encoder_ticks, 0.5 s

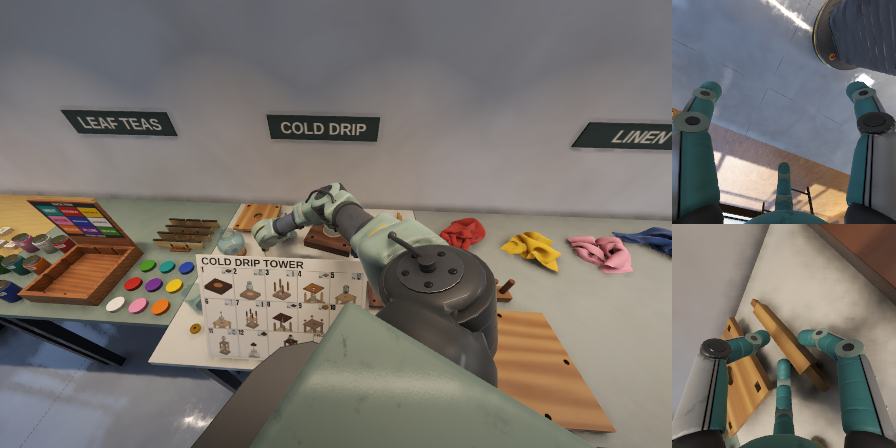R joints 65 40 -105 61 50 -75 -42, 617 -524 31, 38 -67 -64, -32 56 -77, 37, tips 0 -27 147, 23 14 147, -23 13 147. L joints 110 26 68 127 33 109 79, 96 539 373, 0 0 -100, 0 -100 0, 142, tips 0 82 147, 71 -41 147, -71 -41 147. Torso joints 417. Base. Head -57 43. Camera 71 -69 697, 40 -61 -69, -84 -55 0
2792,2505,850,2741,2617,1192,1570,37,0,-27,147,23,14,147,-23,13,147,3301,2341,2817,3490,2421,3287,2947,142,0,82,147,71,-41,147,-71,-41,147,417,0,0,2048,1402,2540

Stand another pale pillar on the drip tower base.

2780,2494,850,2716,2608,1210,1568,36,0,-24,147,21,13,147,-21,12,147,3301,2341,2817,3490,2421,3287,2947,142,0,82,147,71,-41,147,-71,-41,147,417,0,0,2048,1403,2540
